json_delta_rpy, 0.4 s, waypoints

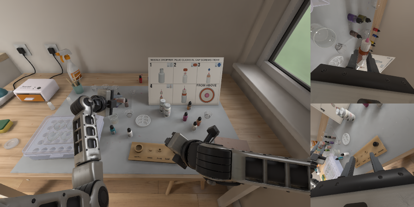R 374 16 131, 52 38 -76, -15 -84 -52, 44. L 563 314 119, 83 -17 -53, 53 0 84, 25. Base. Head 14 43. Camera 121 20 559, 71 18 -68, 24 -97 0

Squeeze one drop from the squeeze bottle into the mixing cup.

{"right": {"position": {"x": 0.0, "y": 0.0, "z": 0.1}}, "left": {"position": {"x": -0.2, "y": 0.2, "z": -1.6}, "rotation": {"roll": -39.9, "pitch": 17.2, "yaw": 22.1}, "grip": 0.22}, "base": {"forward": -0.1, "left": 0.0, "turn_left": 0.0}}
